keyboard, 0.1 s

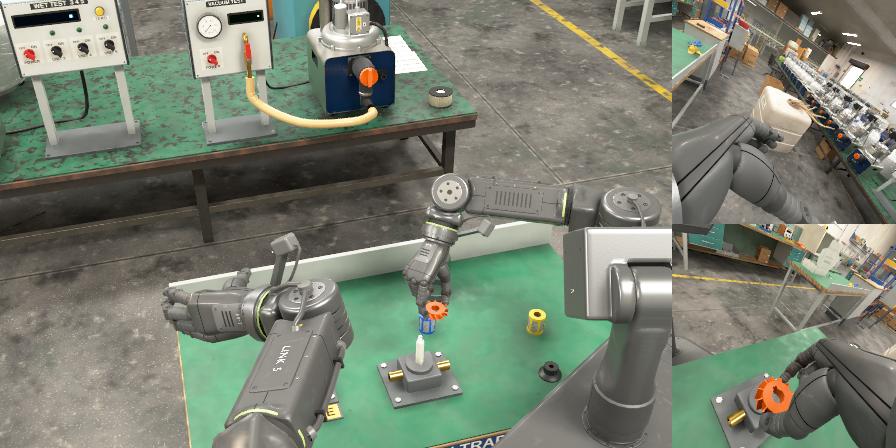R 145 906 1029, 16 97 -18, -73 0 -68, 26, tips 13 12 104, 13 63 105, 5 38 53, -8 36 47, -18 35 43. L -181 612 748, -28 34 90, 94 -8 32, 81, tips 13 10 103, 18 -89 104, 3 -89 105, -11 -90 102, -24 -88 86. Base. Camera 1058, -2 57 82, 100 3 0

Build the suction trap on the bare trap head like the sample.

R> a7 f5 s7 q2 x16 L> a1
